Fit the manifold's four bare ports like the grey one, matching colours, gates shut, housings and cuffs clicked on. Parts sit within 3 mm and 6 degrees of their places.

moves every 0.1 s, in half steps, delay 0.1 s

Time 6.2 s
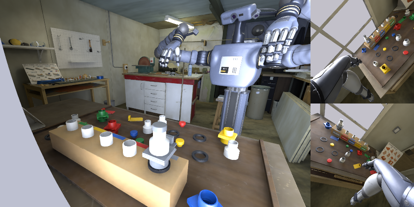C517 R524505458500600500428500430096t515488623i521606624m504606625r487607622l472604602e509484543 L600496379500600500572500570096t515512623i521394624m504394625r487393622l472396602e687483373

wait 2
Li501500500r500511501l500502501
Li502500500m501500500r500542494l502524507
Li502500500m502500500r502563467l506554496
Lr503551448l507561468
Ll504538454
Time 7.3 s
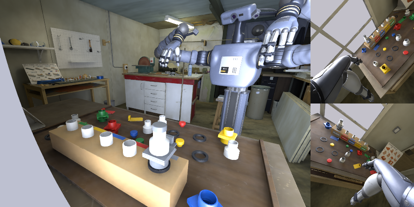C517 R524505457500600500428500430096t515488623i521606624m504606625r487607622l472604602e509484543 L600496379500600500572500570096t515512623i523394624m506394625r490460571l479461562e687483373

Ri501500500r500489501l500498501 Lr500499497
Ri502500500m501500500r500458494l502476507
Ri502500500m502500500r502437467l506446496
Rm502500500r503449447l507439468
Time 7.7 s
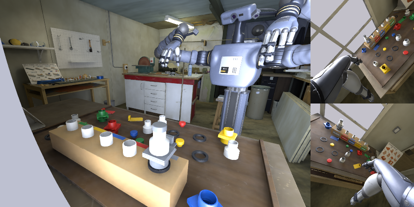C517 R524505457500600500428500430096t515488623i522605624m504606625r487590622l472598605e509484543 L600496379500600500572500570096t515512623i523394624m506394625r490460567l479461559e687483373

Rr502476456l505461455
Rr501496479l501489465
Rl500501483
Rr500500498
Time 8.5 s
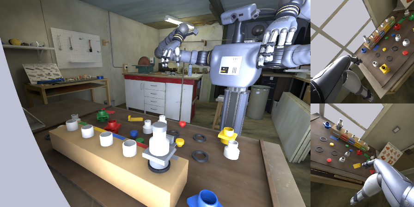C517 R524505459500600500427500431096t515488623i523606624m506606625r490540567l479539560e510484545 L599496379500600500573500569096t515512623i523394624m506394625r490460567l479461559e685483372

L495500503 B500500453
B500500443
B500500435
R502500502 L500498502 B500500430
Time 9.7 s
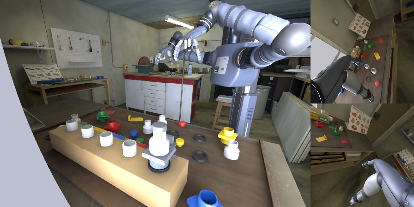C517 R517505529500600500402500480096t515488623i523606624m506606625r490540566l479539560e553485611 L538496422500600500598500520096t515512623i523394624m506394625r490460567l479461559e605483370

B500500459
B500500471
R498500498 L501500496 B500500483
R499500496 L503500495 B501500494
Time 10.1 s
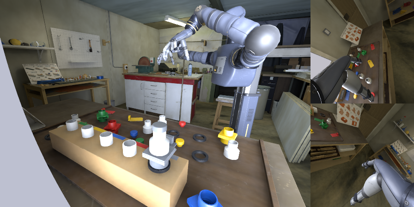C517 R522505547500600500400500494096t515488623i523606624m506606625r490540566l479539560e568485622 L527496438500600500600500506096t515512623i523394624m506394625r490460567l479461559e588483376

B507500500
L500502498 B517500501
B528500501
B537500501
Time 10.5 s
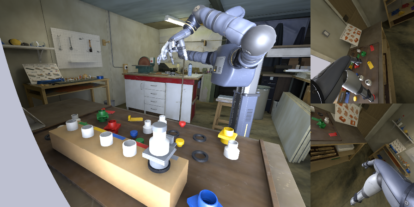C517 R521504548500600500400500496096t515488623i523606624m506606625r490540566l479539560e566485622 L525496439499600500600501504096t515512623i523394624m506394625r490460567l479461559e584483376

B546500501
R496500499 B553500500
B559500500
B564500500
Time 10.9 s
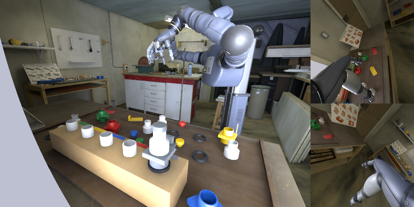C517 R503505548500600500400500496096t515488623i523606624m506606625r490540566l479539560e546485622 L508496438500600500600500504096t515512623i523394624m506394625r490460567l479461559e565483376

B567500501
B568500501
B567500501
B564500500
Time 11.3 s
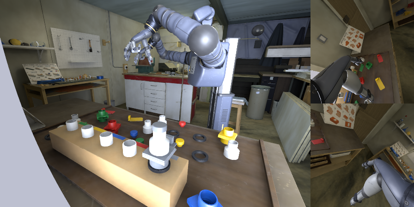C517 R471505546500600500400500496096t515488623i523606624m506606625r490540566l479539560e517484620 L475497437500600500600500504096t515512623i523394624m506394625r490460567l479461559e536483374

B560500500
B554500500
B547500501
B539500501
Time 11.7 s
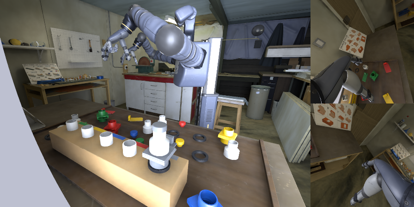C517 R444505545500600500400500496096t515488623i523606624m506606625r490540566l479539560e491484619 L449497436500600500600500504096t515512623i523394624m506394625r490460567l479461559e510483373

B530500500
B519500500
B509500500
B502500504
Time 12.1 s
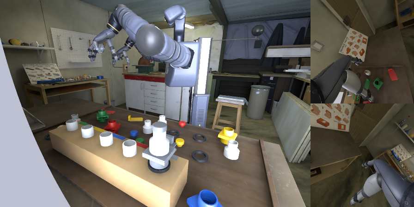C517 R430505544500600500400501496096t515488623i523606624m506606625r490540566l479539560e477484618 L435497435500600500600500504096t515512623i523394624m506394625r490460567l479461559e497483373

B499500511
B499500522
R499500496 B500500532
B500500541
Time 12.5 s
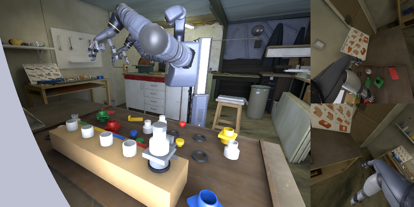C517 R430504541500600500400500492096t515488623i523606624m506606625r490540566l479539560e473484616 L438496432500600500600500507096t515512623i523394624m506394625r490460567l479461559e501483371

L501500496 B500500549
B500500557
B500500564
R500500498 L500500498 B500500569
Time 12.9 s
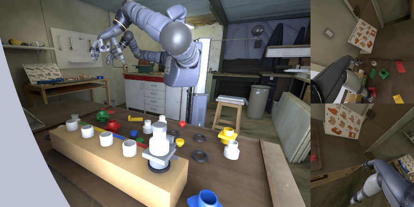C517 R425505522500600500402500478096t515488623i523606624m506606625r490540566l479539560e457484603 L449496416500600500598500522096t515512623i523394624m506394625r490460567l479461559e520483365

B500500573
B500500577
B500500580
B500500581
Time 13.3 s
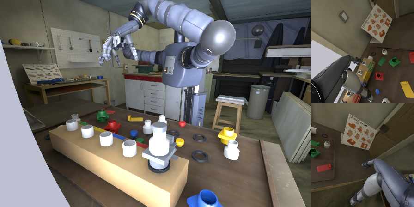C517 R423505498500600500408500460096t515488623i523606624m506606625r490540566l479539560e437484580 L467497398500600500592500540096t515512623i523394624m506394625r490460567l479461559e551483362

L502500500 B500500581
B500500580
B500500577
B500500573
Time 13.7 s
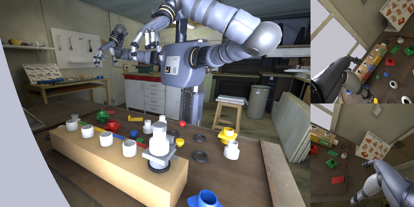C517 R428505467500600500421500439096t515488623i523606624m506606625r490540566l479539560e421484550 L495497380500600500579500561096t515512623i523394624m506394625r490460567l479461559e585484366

B500500569
B500500563
B500500556
B500500548
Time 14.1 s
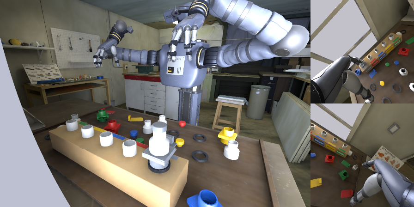C517 R440505439500600500438500422096t515488623i523606624m506606625r490540566l479539560e414484522 L526497371500600500562500578096t515512623i523394624m506394625r490460567l479461559e612484376

L498498502 B500500539
B500500530
R497500503 B500500521
L498500502 B500500511
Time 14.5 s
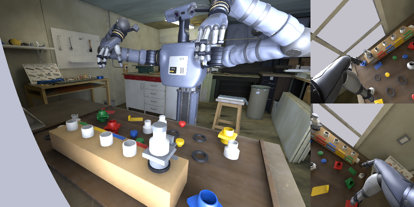C517 R449505426500600500448500415096t515488623i523606624m506606625r490540566l479539560e412484505 L542496369500600500552500585096t515512623i523394624m506394625r490460567l479461559e627483384

L496500501
hold
hold
hold
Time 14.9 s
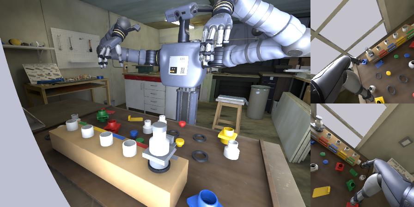C517 R450505424500600500449500414096t515488623i523606624m506606625r490540566l479539560e412484503 L544496368500600500551500586096t515512623i523394624m506394625r490460567l479461559e629483386

L502500500
hold
hold
hold
R489504494t500508501i500492501m500492500 L502510502500502500500t500492501i501508501m500508500
